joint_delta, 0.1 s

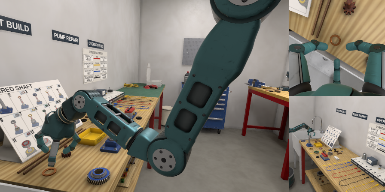R joints -19 13 104 9 -61 167, 542 177 66, 28 10 -96, -82 -50 -29, 51, tips 0 -34 139, 29 17 139, -29 17 139. Torso joints 717. Base. Camera -26 355 381, 67 -71 -19, -72 -69 4

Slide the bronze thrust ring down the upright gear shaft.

R500502496500500501501t500499501i501500500m499500500
